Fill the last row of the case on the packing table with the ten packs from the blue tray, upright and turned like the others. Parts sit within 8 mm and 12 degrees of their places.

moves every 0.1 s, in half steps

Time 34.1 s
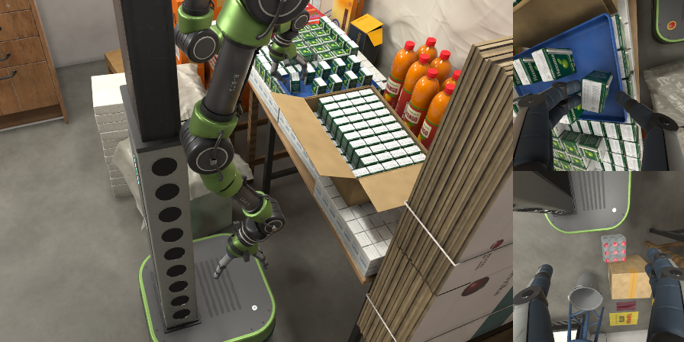C546 R502817455500600500595500532126t500425646i512574647m488574647e480685448 L542752605538592502408538495044t500530645i512470646m488470646e466690557

L486488499t500497500i500503500m500503500
L489490499t500498501
L492494499t500496500i500504500m500505500
Lt500496500i500504500
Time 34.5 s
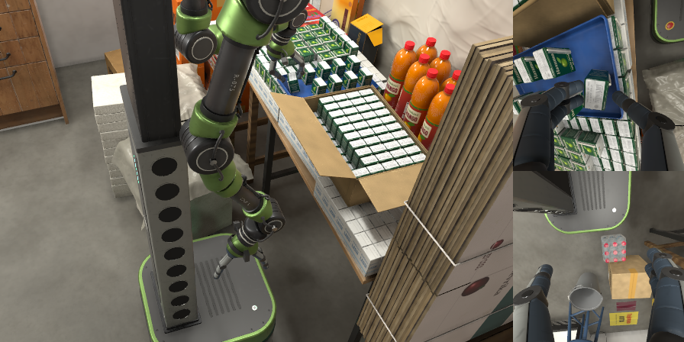C546 R503817455500600500595500532126t500425646i512574647m488574647e480685448 L540751605538592502408538495038t500527645i512473646m488473646e464689556

Lt500496500i500504500m500504500
Lt500496500i500504500m500504500
Lt500496500i500504500m500504500
Lt500501500i500499500m500499500
Lt500498499i500502499m500502499
Lt500494498i500504499m500505499
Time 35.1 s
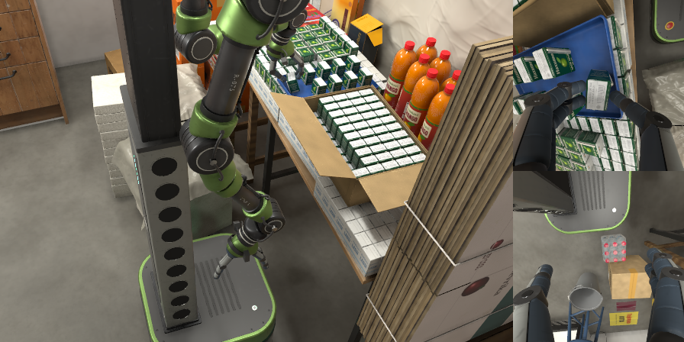C546 R503817455500600500595500532126t500425646i512574647m488574647e480685448 L540751605538593502408538495033t500525645i512475646m488475646e464689556

Lt500492498i500506499m500507499
L499480498503500497500i500506499
L499448498506500492500t500493498m500506498
L500416494510494484500t500492498i500506498m500506498
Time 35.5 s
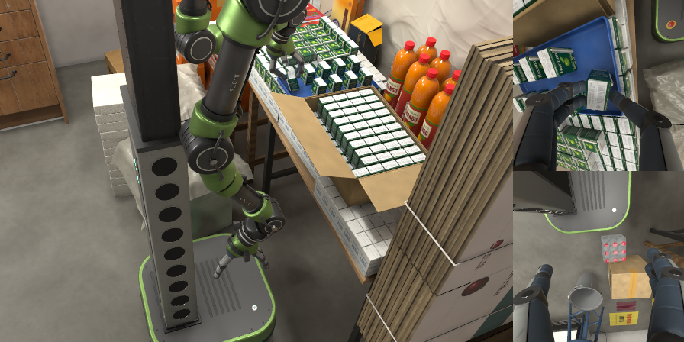C546 R503817455500600500595500532126t500425646i512574647m488574647e480685448 L540747605539592503408540496030t500523645i512476646m488477647e463689555

L503400485509480474500
L508416472504464473500
L513450460494450477500
L518482456482442481500
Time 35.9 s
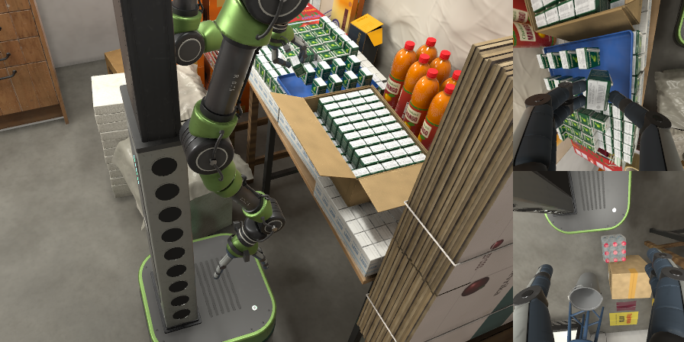C546 R502817455500600500595500532126t500425646i512574647m488574647e480685448 L542733601551585515417553480029t500523645i512477646m488477646e456688551

L521496456473438486500
L522500458468438490500
L524498457465438496500
L522498458463440500500
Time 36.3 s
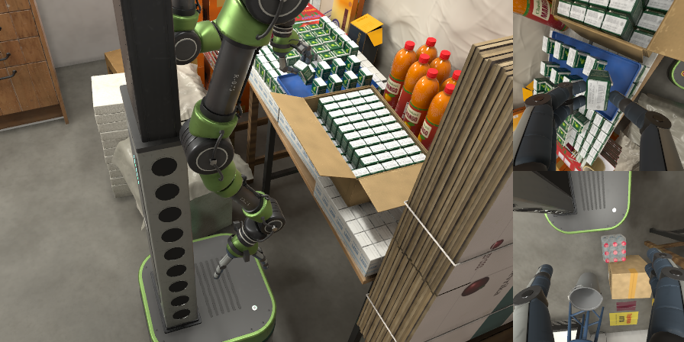C546 R503817455500600500595500532126t500425646i512574647m488574647e480685448 L546732593550585519436551442029t500523645i512477646m488477646e454688551

L522498458461440504500
L521500459462442508500
L521498459463442512500
L522498461464442517500
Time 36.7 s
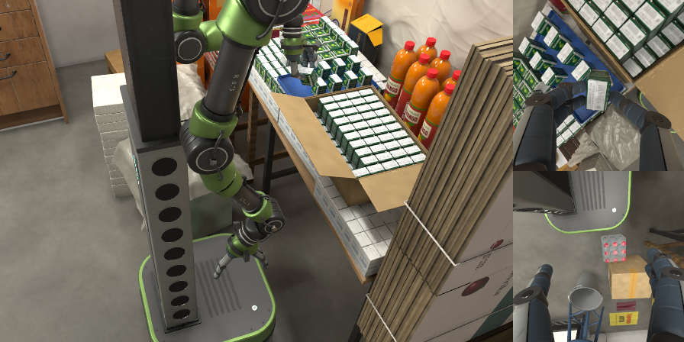C546 R502817455500600500595500532126t500425646i512574647m488574647e480685448 L550732585539591516462531413029t500523645i512477646m488477646e458689554

L522498461466442521500
L522500464467442523500
L520500462469442526500
L520502462471442527500
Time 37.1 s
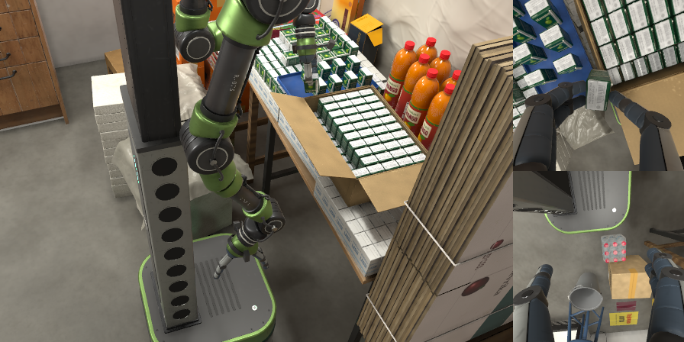C546 R503817455500600500595500532126t500425646i512574647m488574647e480685448 L553733578521597508495509401029t500523645i512477646m488477646e464689558

L520502462475442529500
L519504466479446525500
L515502472485456520500
L509502482490472513500
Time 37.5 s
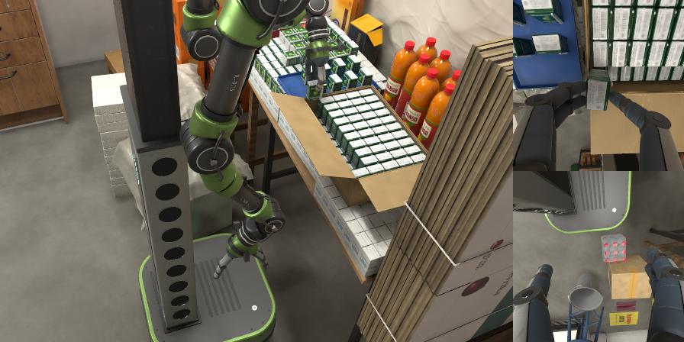C546 R503817455500600500595500532126t500425646i512574647m488574647e480685448 L557733572504600498527497404029t500523645i512477646m488477646e470690560

L504500492495486507500
hold
hold
L499498498500500497500
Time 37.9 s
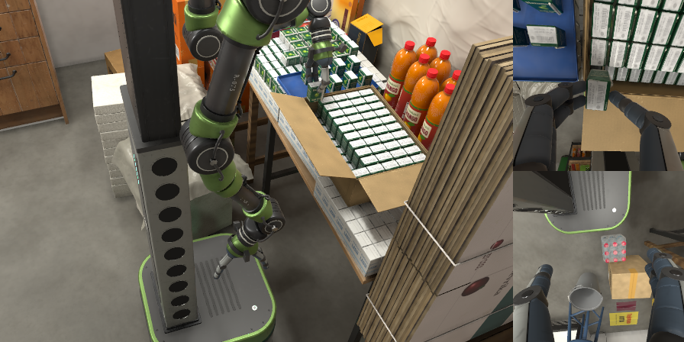C546 R503817455500600500595500532126t500425646i512574647m488574647e480685448 L557734571501600496533496406029t500523645i512477646m488477646e471690560

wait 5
L497498500
hold
hold
L497500500
hold
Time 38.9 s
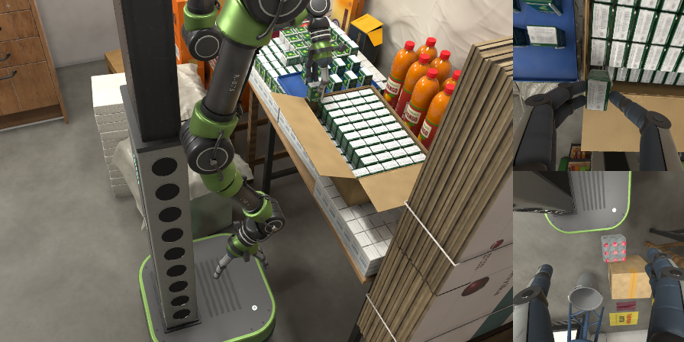C546 R503817455500600500595500532126t500425646i512574647m488574647e480685448 L557734571502600496533496406029t500523645i512477646m488477646e470690560

hold
L500504497508500504500
L500512494514500507500
L501530492516500507500
